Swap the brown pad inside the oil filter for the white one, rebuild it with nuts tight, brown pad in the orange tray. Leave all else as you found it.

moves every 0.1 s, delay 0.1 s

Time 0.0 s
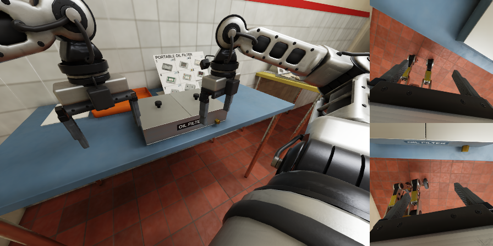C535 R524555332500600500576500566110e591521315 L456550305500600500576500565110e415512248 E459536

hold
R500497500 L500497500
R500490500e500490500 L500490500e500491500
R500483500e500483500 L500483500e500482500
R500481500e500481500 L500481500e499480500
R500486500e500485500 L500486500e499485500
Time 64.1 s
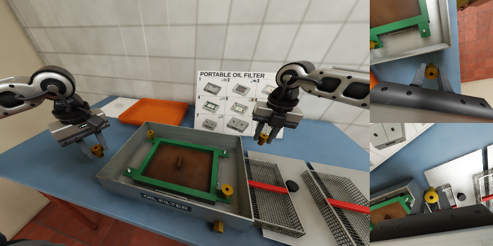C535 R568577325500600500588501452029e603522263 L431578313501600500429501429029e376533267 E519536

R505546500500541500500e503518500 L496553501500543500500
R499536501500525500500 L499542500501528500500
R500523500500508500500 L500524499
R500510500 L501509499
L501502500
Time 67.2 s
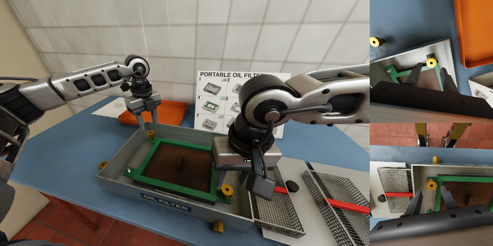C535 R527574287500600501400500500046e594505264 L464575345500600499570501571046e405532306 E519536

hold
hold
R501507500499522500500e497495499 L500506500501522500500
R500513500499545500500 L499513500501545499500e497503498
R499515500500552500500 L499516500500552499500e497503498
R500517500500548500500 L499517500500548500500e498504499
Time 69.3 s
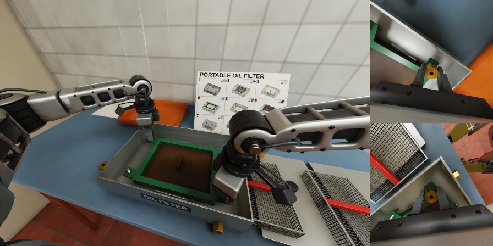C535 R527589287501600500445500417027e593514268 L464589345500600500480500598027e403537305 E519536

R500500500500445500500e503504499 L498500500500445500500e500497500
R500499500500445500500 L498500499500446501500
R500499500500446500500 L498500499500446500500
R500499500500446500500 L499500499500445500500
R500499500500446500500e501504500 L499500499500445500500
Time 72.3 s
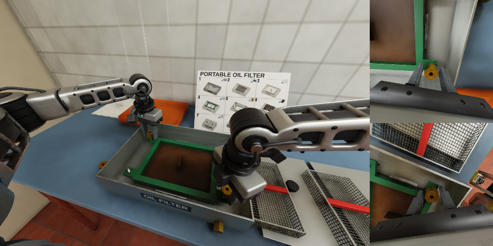C535 R527588287500600500525500403039e595517268 L464588345500600500414499551039e403536305 E519536

R500500500500557500500 L500500500500558500500e500497500
R500500499500557500500 L500500500500557500500
R500500500500558500500 L500500500500557500500
R500500500500558500500 L500500500500558500500
R500500500500558500500e497490498 L500500500500558500500
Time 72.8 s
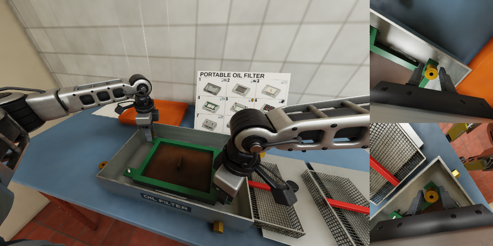C535 R527588287500600499425500434039e593513268 L464588345500600501506499600039e403536305 E519536

R500500500500557500500 L500500500500558500500
R500499500500557500500 L500500500500558500500
R500500500500558500500 L500500500500557500500e500498500
R500500500500558500500 L500500500500557500500
R500500500500558500500e494488498 L500500500500558500500
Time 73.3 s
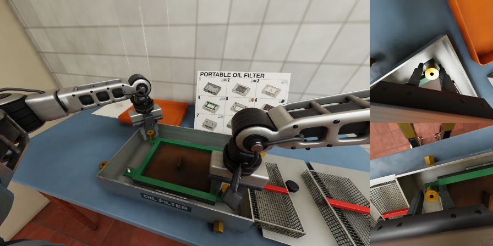C535 R527588287499600500403500526039e592508267 L464588345500600500587499549039e403536305 E519536

R500500500500557500500 L500500500500558501500
R500500500500557500500 L500500500500558500500
R500500500500550500461 L500500500500550500461
R500500500500509500500 L500500500500509500500e501497501
R500500500499465500500 L500500501500465501500
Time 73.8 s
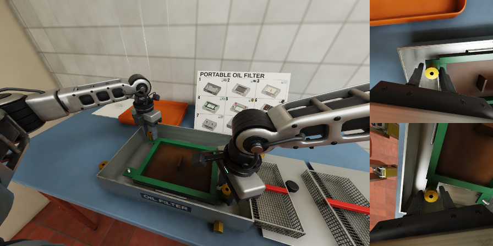C535 R527588287499600501486499599031e589502266 L464588345501600500579499439027e403537305 E519536

R500500500500446500500 L500500501500445500500
R500500500500443500500 L499500501500442500500
R500500500500442500500e503508501 L499500501500441500500
R500500500500442500500 L499500501500441500500e501499501
R500500500500442500500 L499500501500442500500
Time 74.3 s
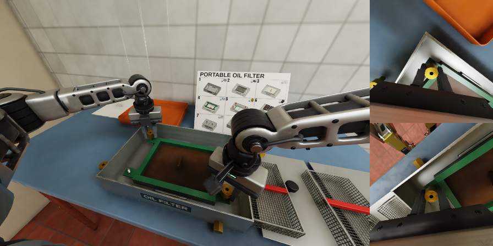C535 R527588287499600500420500560027e591507267 L464588345501600500599499513027e403537305 E519536

R500500500500442500500 L499500501500442500500
R500500500500442500500 L499500501500441500500
R501500500500442500500 L498500500500441500500
R501500500500442500500 L498500500500441500500e499497500
R501500500500443500500e502505500 L498500500500441500500
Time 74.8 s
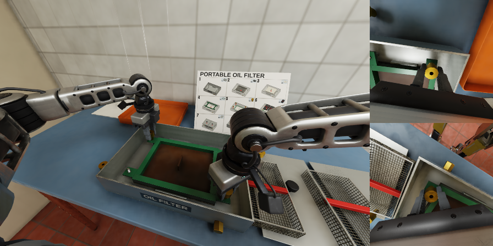C535 R527588287500600499416500446027e593513268 L464588345500600501523499597027e403537305 E519536

R501500500500443500500 L498500500500441500500
R501500500500442500500 L498500500500441500500
R501500500500442500500 L498500499500441500500
R501500500500442500500e502505500 L498500499500442500500
R501500500500443500500 L499500499500442500500
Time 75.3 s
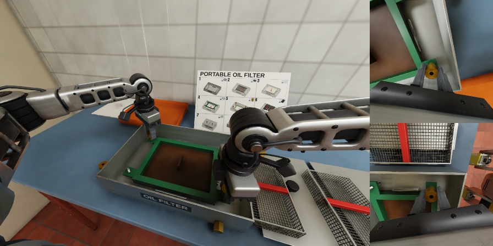C535 R527588287500600500499500400027e594517268 L464588345500600500431499572027e404536305 E519536

R501500501500443500500 L499500499500441500500
R501500501500442500500 L499500499500441500500
R501500501500442500500e502503500 L499500499500441500500e498498500
R501500501500442500500 L499500499500442500500
R500500501500442500500 L499500499500442500500
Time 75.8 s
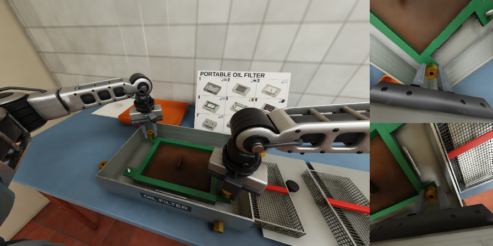C535 R527588287500600500589500454027e595519269 L464588345499600500404499471027e404536306 E519536

R500500501500443500500 L500500499500441500500
R500500501500443500500 L500500499500441500500
R500500501500442500500e500501500 L500500499500442500500
R500500501500446500500 L500500500500447500500e498497499
R500500501500467500500 L500500500500467500500
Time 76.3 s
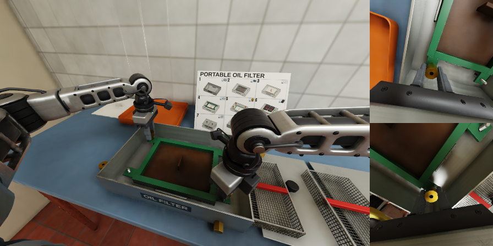C535 R527588287500600500582500558027e596522269 L464588345500600499483499401027e403537305 E519536

R500500501500488500500 L500500500500488500500
hold
hold
R500500501500525500515 L500500500500525500514
R500500501500550500512 L500500500500549500512
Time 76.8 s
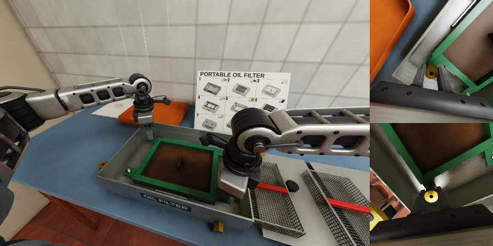C535 R527588287500600500551500586027e596522269 L464588345500600499523499403027e403536305 E519536

R500500500500558500500 L500500500500557500500
R500500499500558500500 L500500500500557500500
R500500500500557500500e498493500 L500500500500558500500
R500500500500557500500 L500500500500558500500
R500500500500558500500 L500500500500558500500
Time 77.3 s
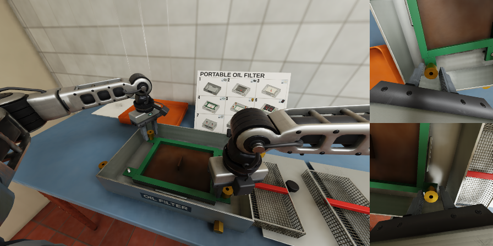C535 R527588287500600501600500501039e596521269 L464588345500600499429499430039e404537305 E519536

R500500500500558500500e500493499 L500500500500558500500e499497500
R500500500500558500500 L500500500500558500500
R500500499500558500500 L499500500500557500500
R499500500500558501500 L500500500500557500500
R500500500500557500500e498492499 L500500500500558500500
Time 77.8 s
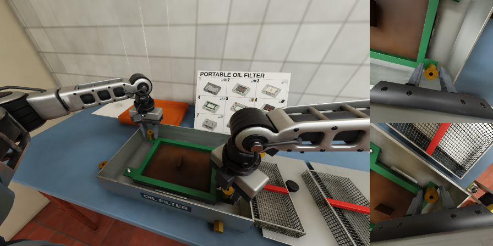C535 R527588287501600500555499417039e595517268 L464588345499600500402499521039e404536306 E519536

R500500500500557500500 L500500500500558500500
R500500500500558500500 L500500500500558500500
R500500500500558500500 L500500500500558500500
R500500500500558500500e496490499 L500500500500557500500e499497499
R500500500500558500500 L500500500499557500500
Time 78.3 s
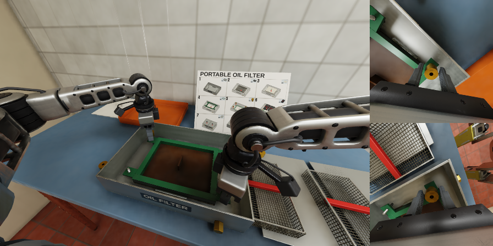C535 R527588287500600499441500419039e594514268 L464588345499600501485499599039e403537305 E519536

R500500500500557500500 L500500500499558500500
R500500500500557500500 L501500500500558500500
R500500499500558500500 L500500500500558500500
R500500499500558500500e495488498 L500500500500558500500
R500499500500557500500 L500500500500557500500
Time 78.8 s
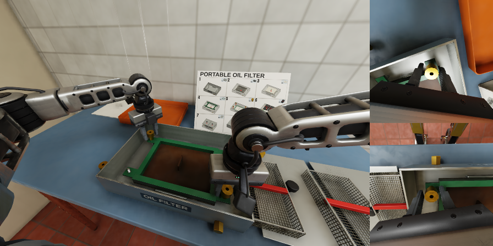C535 R527588287499600500401499516039e593510267 L464588345500600501581500558039e403536305 E519536

R500499501500557500500 L500500500500557500500
R500500500500558500500 L500500500500558500500e501497501
R500500500500558500500 L500500500500558500500
R500500500500550500461 L500500500500550500461
R500500500499509500500e497496500 L500500500500509500500
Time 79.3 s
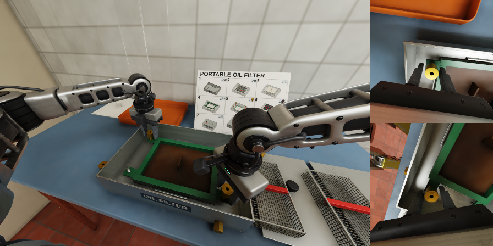C535 R527588287499600501469499595039e590503266 L464588345501600500589500454039e403536305 E519536

R500500500499465500500 L500500500500465500500
R499500500500446500500 L500500500500446500500
R500500500500442500500 L499500500500442500500
R500500500500442500500 L499500501500442500500
R500500500500442500500 L499500501500442500500e501498501
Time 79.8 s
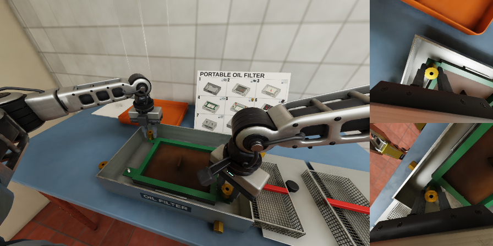C535 R527588287499600500435500576027e591506266 L464588345501600500600500491027e403536305 E519536

R500500499500442500500 L499500501500442500500
R500500499500442500500 L499500500500442500500
R500500499500442500500e502506501 L499500500500442500500
R501500499500443500500 L499500500500442500500
R501500499500443500500 L498500500500442500500
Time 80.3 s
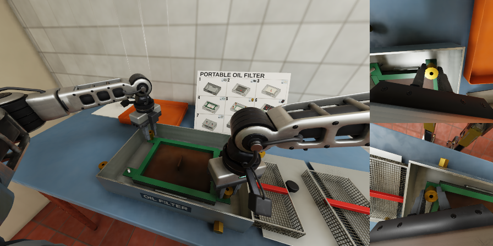C535 R527588287500600499406500466027e593512268 L464588345500600501543500590027e403536305 E519536

R501500500500442500500 L498500500500442500500e499497500
R501500500500442500500 L498500500500442500500
R501500500500442500500e503505500 L498500500500442500500
R501500500500442500500 L499500500500442500500
R501500500500442500500 L499500499500442500500
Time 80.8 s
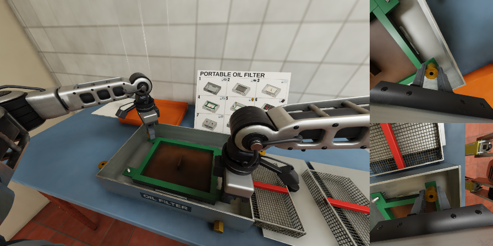C535 R527587287500600500477500403027e594515268 L464587345500600500448500586027e404535305 E519536

R501500500500443500500 L499500499500442500500
R501500501500443500500e502504500 L499500499500442500500
R501500501500442500500 L499500499500442500500
R501500501500442500500 L499500499500442500500
R501500501500442500500 L499500499500442500500
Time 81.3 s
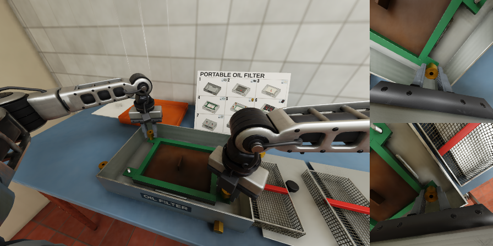C535 R527588287500600500583500444027e595519269 L464588345500600500402500482027e404536306 E519536

R501500501500442500500e501504500 L499500499500442500500e498497500
R500500501500443500500 L499500499500442500500
R500500501500443500500 L500500499500442500500
R500500501500442500500 L500500500500442500500
R500500501500446500500e500501500 L500500500500447500500
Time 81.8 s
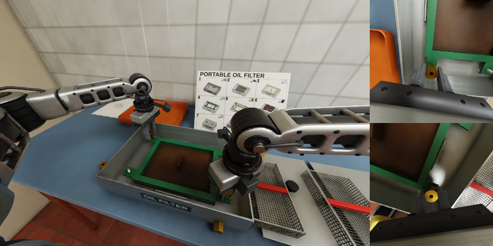C535 R527588287500600501587500548027e596522269 L464588345500600499472500404027e403536305 E519536

R500500501500467500500 L500500500500467500500
R500500501500488500500 L500500500500488500500
hold
hold
R500500501500525500515 L500500500500525500515
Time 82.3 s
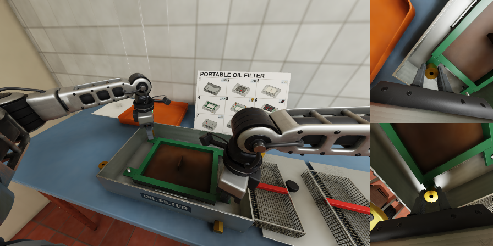C535 R527588287500600500551500586027e596523269 L464588345500600500523499403027e403536305 E519536

R500500501500550500512 L500500500500549500512
R500500500500558500500 L500500500500557500500
R500500500500558500500 L500500500500558500500e501497501
R500500500500558500500e498493500 L500500500500558500500
R500500500500558500500 L500499500500557500500
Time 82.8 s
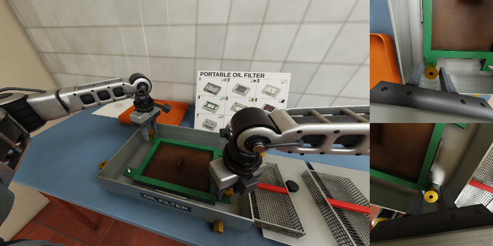C535 R527587287500600501598500522042e596521269 L464588345500600499446499416039e404536305 E519536

R500500500500557500507 L499500500500557500500
R500500500500557501500e499494499 L500500500500558500500
R500500500500558501500 L500500500500558500500
R500500499500558500500 L500500500500558500500
R500500500500558500500 L499500500500558500500
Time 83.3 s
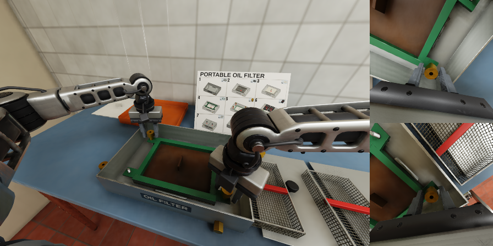C535 R527588287500600500564500423039e595518268 L464588345499600500400499510039e404536306 E519536

R500500500500557500500e497492499 L500500500500558500500
R500500500500557500500 L500500500500557500500e498496499
R500500500500558500500 L500500500500557499500
R500500500500558500500 L500500500500558499500
R500500500500558500500 L500500500500558500500
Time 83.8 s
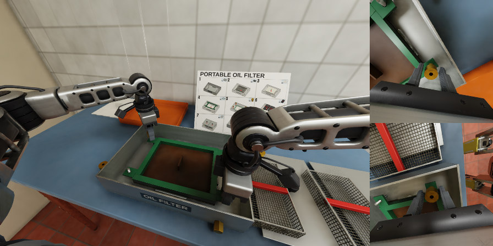C535 R527588287500600500461500408039e594514268 L463587345500600500463500593039e403535305 E519536

R500500500500558500500e498490498 L500500500500558500500
R500500499500557500500 L501500500500558500500
R499500500500557500500 L500500500500558500500
R499500500500558500500 L500500500500558500500
R500500500500558500500e496489498 L500500500500557500500
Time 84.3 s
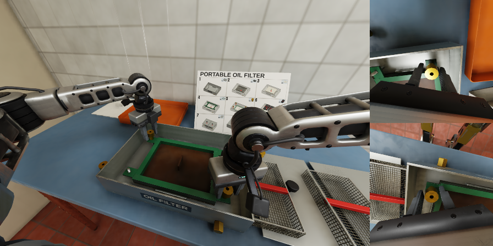C535 R527588287500600500400500493039e593510267 L464587345500600500567499574039e403536305 E519536

R500500500500557500500 L500500500500557500500
R500499500500557500500 L500500500500558500500e500498500
R500500500500558500500 L500500500500558500500
R500500500500558500500 L500500500500558500500
R500500500500550500461e495488497 L500500500500550500461
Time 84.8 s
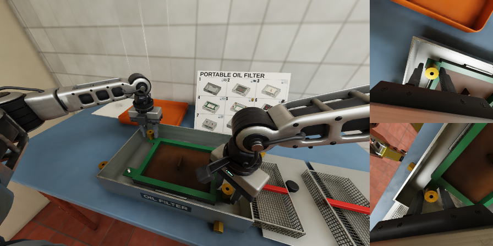C535 R527588287500600500449500586039e590505266 L464588345501600500597499474039e403536305 E519536

R500500500500509500500 L500500500500509500500
R500500500500465500500 L500500500500465500500
R500500500500446500500 L500500501500445501500e499496500
R500500500500442500500 L499500501500442500500
R500500500500442500500 L499500500500442500500
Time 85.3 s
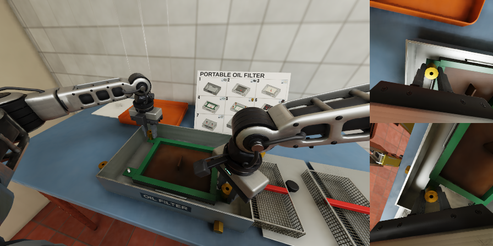C535 R527588287499600500444500583027e591505266 L464587345500600500598500481027e403536305 E519536

R500500500500442500500 L499500500500442500500
R500500500500442500500e503508501 L499500500500442500500
R500500500500442500500 L499500500500442500500
R500500500500443500500 L499500500500442500500
R501500500500443500500 L499500500500442500500e499497500
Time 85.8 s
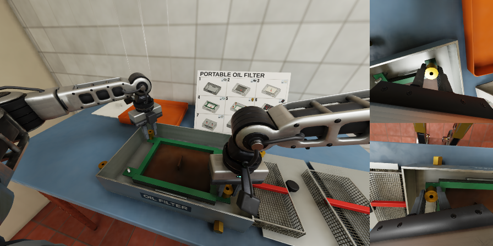C535 R527587287500600500401500487027e593510267 L464587345500600500562499579027e403536305 E519536

R501500500500442500500 L499500500500442500500
R501500500500442500500e501505501 L499500500500442500500
R501500500500442500500 L499500500500442500500
R501500500500442500500 L499500500500442500500
R501500500500442500500 L499500500500442500500
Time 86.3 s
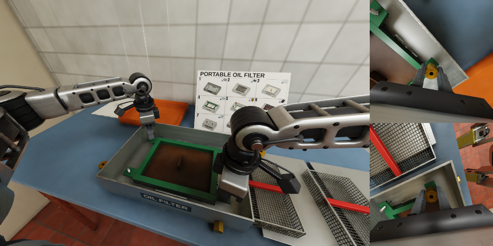C535 R527587287500600499467500406027e594515268 L464587345500600500458500591027e404535305 E519536

R501500500500443500500 L499500500500442500500
R501500500500443500500e502504500 L499500500500442500500
R501500501500442500500 L499500499500443500500
R501500501500442500500 L499500499500443500500
R501500501500442500500 L499500499500442500500e499497500
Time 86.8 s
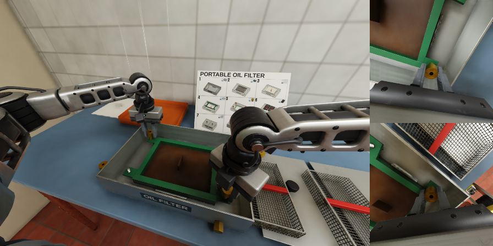C535 R527587287501600500569500427027e595519269 L464587345500600500400500504027e404536306 E519536

R501500501500442500500e501503500 L499500499500442500500
R500500501500442500500 L499500500500442500500
R500500501500442500500 L499500500500442500500
R500500501500443500500 L499500500500442500500
R500500501500443500500 L500500500500442500500
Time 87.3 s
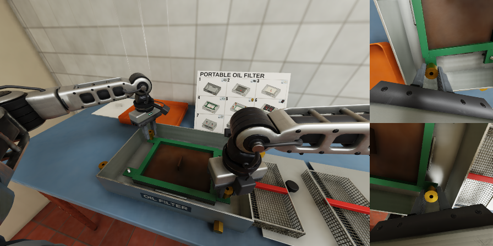C535 R527587287500600500598500518027e596522269 L464587345500600500442500418027e403536305 E519536

R500500501500446500500e500502500 L500500500500446500500
R500500501500466500500 L499500500500467500500
L499500500500488500500
hold
R500500500500500500500
